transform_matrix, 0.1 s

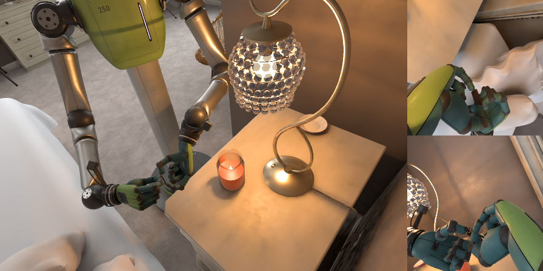R 590 -48 910, -15 97 -17, 85 22 48, 0, tips 18 40 106, 20 54 107, 6 43 69, -10 41 61, -22 40 55. L 590 -51 906, 35 -94 5, -54 -16 83, 19, tips 18 -23 107, 18 -69 108, 6 -45 63, -10 -43 56, -22 -42 51. Camera 1012 19 1465, -69 13 -71, 33 93 -15
right matrix: -0.505 0.850 -0.153 0.590 0.071 0.217 0.974 -0.048 0.860 0.481 -0.170 0.910; gripper: 0.000; thumb: 0.018 0.040 0.106; index: 0.020 0.054 0.107; middle: 0.006 0.043 0.069; ring: -0.010 0.041 0.061; little: -0.022 0.040 0.055
left matrix: 0.767 -0.538 0.350 0.590 0.316 -0.158 -0.935 -0.051 0.559 0.828 0.049 0.906; gripper: 0.019; thumb: 0.018 -0.023 0.107; index: 0.018 -0.069 0.108; middle: 0.006 -0.045 0.063; ring: -0.010 -0.043 0.056; little: -0.022 -0.042 0.051

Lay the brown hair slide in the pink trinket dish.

right matrix: -0.484 0.850 -0.207 0.589 -0.013 0.230 0.973 -0.046 0.875 0.473 -0.100 0.909; thumb: 0.020 0.043 0.105; index: 0.020 0.050 0.105; ring: -0.010 0.041 0.062; little: -0.021 0.040 0.055
left matrix: 0.768 -0.566 0.298 0.591 0.313 -0.074 -0.947 -0.053 0.558 0.821 0.120 0.907; gripper: 0.004; thumb: 0.019 -0.038 0.101; index: 0.020 -0.053 0.101; ring: -0.010 -0.043 0.055; little: -0.021 -0.041 0.052
